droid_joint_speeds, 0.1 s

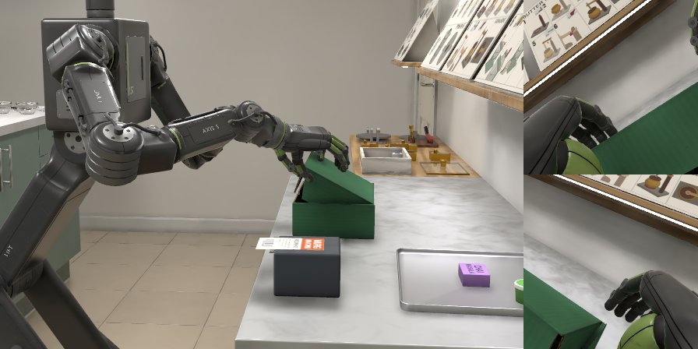R joints 37 50 -49 115 30 -38 52, 532 -125 153, 34 42 -84, 86 21 46, 52, tips 17 13 124, 21 79 125, 4 80 125, -12 80 122, -28 82 110. L joints 23 26 -53 124 -26 -71 62, 491 66 136, 60 -8 -80, -80 2 -60, 46, tips 15 -16 125, 21 -77 125, 4 -78 125, -12 -75 121, -28 -76 109. Torso joints 434. Base. Camera 571 -1745 415, -10 98 -17, 99 10 0

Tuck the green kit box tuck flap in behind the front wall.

[-0.57, 0.71, 0.39, 0.36, -0.23, 0.37, 0.22, 0.71, 0.000, 0.000, 0.000, 0.000, 0.000, 0.000, 0.000, 0.000, 0.000, 0.000, 0.000, 0.000, 0.000, 0.000, 0.000, -0.32, 0.11, -0.09, -0.18, -0.90, 0.57, 0.52, 0.70, -0.001, -0.011, 0.001, 0.000, 0.000, 0.000, 0.000, 0.000, 0.000, 0.000, -0.020, 0.001, 0.000, 0.000, 0.000, 0.000, 0.000, 0.000, 0.00]
